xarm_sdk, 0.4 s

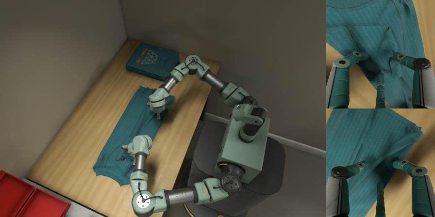R 533 -151 73, 16 -30 -94, -99 -2 -17, 65, tips 0 -40 146, 35 20 146, -35 20 146. L 559 172 61, 38 0 -92, 92 -1 38, 65, tips 0 41 147, 35 -20 147, -35 -20 147. Base. Camera 184 553 1297, 22 -50 -84, -93 -37 -3
right.set_servo_cartesian([532.6, -151.1, 72.6, -169.9, -17.3, -92.2])
right.set_gripper_position(389)
right.move_thumb(0.0, -40.4, 146.5)
right.move_index(35.1, 20.0, 146.5)
right.move_middle(-35.4, 19.9, 146.4)
left.set_servo_cartesian([558.9, 172.4, 60.8, 157.6, 0.0, 89.7])
left.set_gripper_position(387)
left.move_thumb(0.0, 40.6, 146.6)
left.move_index(35.2, -20.4, 146.5)
left.move_middle(-34.6, -20.0, 146.9)
base.move(0.0, 0.0, 0.0)

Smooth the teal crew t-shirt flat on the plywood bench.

right.set_servo_cartesian([532.5, -144.2, 41.4, -167.2, -21.4, -93.1])
right.set_gripper_position(390)
right.move_thumb(0.0, -40.5, 146.4)
right.move_index(35.3, 20.0, 146.4)
right.move_middle(-35.6, 19.8, 146.3)
left.set_servo_cartesian([555.2, 172.5, 35.5, 152.3, 0.0, 89.8])
left.set_gripper_position(388)
left.move_thumb(0.0, 40.8, 147.2)
left.move_index(35.0, -20.6, 147.2)
left.move_middle(-34.7, -19.9, 146.8)
base.move(-0.2, 0.0, 0.0)
